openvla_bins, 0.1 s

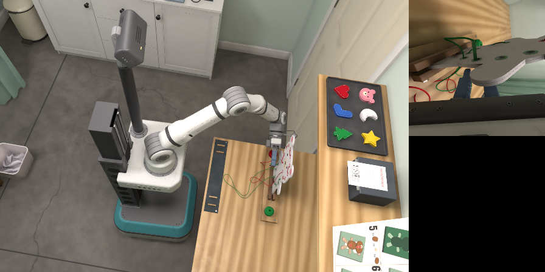R 337 134 1633, -11 99 -4, -14 -6 -99, 18. Base. Camera 1615, 7 -46 -89

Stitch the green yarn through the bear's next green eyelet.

128 128 128 128 128 128 36 128 128 128
